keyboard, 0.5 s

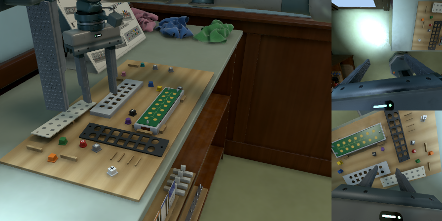R -162 383 753, 4 100 -4, -74 0 -67, 66. L -134 176 259, 0 100 0, 19 0 98, 128. Base. Camera 459, 1 50 87, 100 -1 0

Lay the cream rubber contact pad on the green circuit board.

R> a59 f10 s8 k1 e44
